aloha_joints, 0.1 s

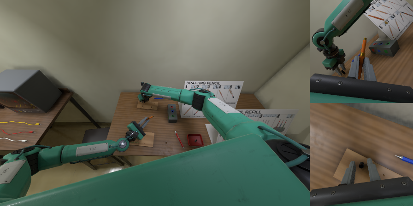R joints 59 17 -82 66 -129 60 -142, 725 -66 36, 34 10 -94, 28 -96 0, 28. L joints 46 35 -102 112 -62 -40 -110, 468 -46 142, 64 -77 -9, -62 -44 -65, 12. Torso joints 740. Camera 129 -18 744, 60 -15 -78, -24 -97 0
[0.807, 0.611, -1.782, 1.956, -1.087, -0.691, -1.924, 0.11, 1.036, 0.299, -1.428, 1.149, -2.256, 1.050, -2.474, 0.26, 0.740]

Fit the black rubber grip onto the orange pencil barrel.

[0.806, 0.610, -1.782, 1.954, -1.089, -0.691, -1.922, 0.00, 1.025, 0.298, -1.409, 1.149, -2.267, 1.058, -2.482, 0.00, 0.740]
